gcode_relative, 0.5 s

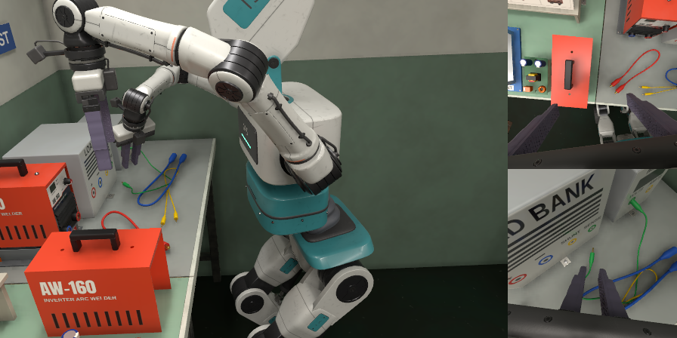R 475 -300 893, 22 -39 -90, -86 -51 1, 23. L 477 175 1146, 0 0 -100, 0 -100 0, 128. Base. Camera 373 995 1484, -21 -86 -46, -97 25 -4

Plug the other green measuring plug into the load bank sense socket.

T1 G91 G1 X18.2 Y-28.7 Z-67.3 A0.2 B-0.4 C0.0 S23.2
